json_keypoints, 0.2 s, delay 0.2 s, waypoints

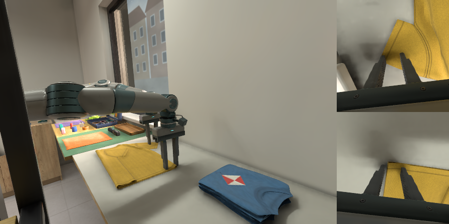R 797 -249 14, 0 -1 -100, -94 -34 0, 40. L 765 70 14, 1 0 -100, -94 -33 -1, 37. Base. Camera 657 -916 353, 21 96 -17, 97 -22 -6
{"right": {"points": [797.0, -248.4, 134.2, 825.2, -238.9, 14.2, 768.7, -259.1, 14.3]}, "left": {"points": [764.0, 69.7, 134.4, 737.9, 60.2, 14.3, 791.8, 79.3, 14.6]}, "base": [0.0, 0.0, 0.000]}

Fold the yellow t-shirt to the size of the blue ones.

{"right": {"points": [793.3, -250.5, 130.9, 818.8, -241.6, 11.2, 770.3, -258.9, 10.6]}, "left": {"points": [760.9, 69.0, 130.3, 739.3, 61.0, 10.2, 784.3, 76.9, 10.5]}, "base": [0.1, -0.2, 0.000]}
